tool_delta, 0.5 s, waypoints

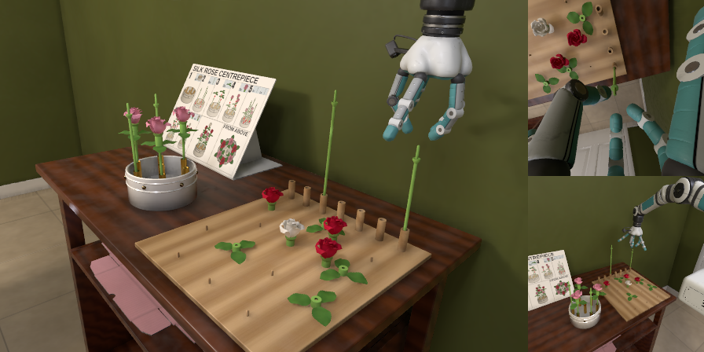R 277 164 652, 2 100 5, 89 1 -45, 31, tips 0 -24 146, 113 -37 129, 14 19 147, -13 19 147, -113 -37 129. Base. Camera 418, 1 37 93, 100 -3 0

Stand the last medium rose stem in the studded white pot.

R501501506499501500501t500501500i500500500m500500500r500500500l500500500 B500500500
